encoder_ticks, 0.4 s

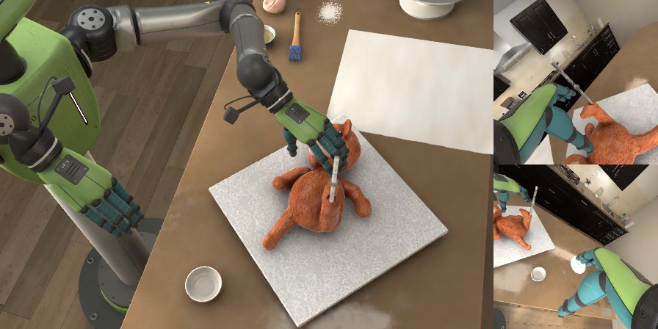R joints 137 43 -92 111 99 -89 64, 444 -128 421, 0 0 -100, 100 8 0, 96, tips 15 -12 123, 21 106 124, 4 106 125, -13 107 122, -28 104 102. L joints 76 50 -58 104 49 -68 41, 652 214 254, 34 -5 -94, -93 15 -34, 96, tips 15 12 123, 21 -105 125, 4 -106 125, -12 -107 121, -28 -104 102. Camera 917 -314 1183, -35 41 -84, 83 55 -8
3605,2539,997,3313,3179,1037,2779,96,15,-12,123,21,106,124,4,106,125,-13,107,122,-28,104,102,2909,2613,1388,3235,2603,1269,2519,96,15,12,123,21,-105,125,4,-106,125,-12,-107,121,-28,-104,102

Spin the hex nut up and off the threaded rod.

3605,2540,997,3313,3179,1037,2779,96,15,-12,123,21,106,124,4,106,125,-13,107,122,-28,104,102,2910,2603,1387,3234,2596,1263,2524,96,15,12,123,21,-105,124,4,-107,125,-13,-107,122,-28,-104,102
